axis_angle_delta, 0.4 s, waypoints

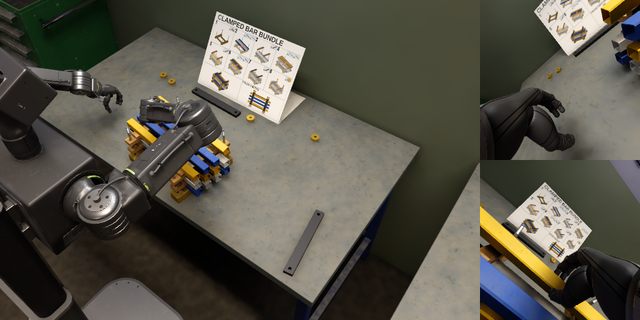R 572 46 155, 25 -4 -97, 96 -12 25, 20, tips 12 24 104, 19 56 105, 5 56 105, -9 36 47, -18 35 43. L 514 390 84, 0 0 -100, -99 -16 0, 38, tips 12 -14 105, 20 -65 106, 5 -65 106, -8 -34 55, -18 -33 50. Base. Camera -159 -781 1190, 51 42 -75, 62 -79 -2

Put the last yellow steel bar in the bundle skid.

right position: -0.5 0.1 -1.5; rotation: -0.30 -0.96 0.00 4.3; gripper: 0.5; thumb: 0.1 1.6 -0.5; index: -0.1 -0.8 -0.2; middle: 0.0 -0.8 -0.3; ring: 0.0 0.0 0.0; little: 0.0 0.0 0.0
left position: 0.0 0.0 0.0; gripper: 3.8; thumb: 0.0 0.0 0.0; index: 0.0 0.0 0.0; ring: 0.0 0.0 0.0; little: 0.0 0.0 0.0
base: 0.0 0.0 0.0
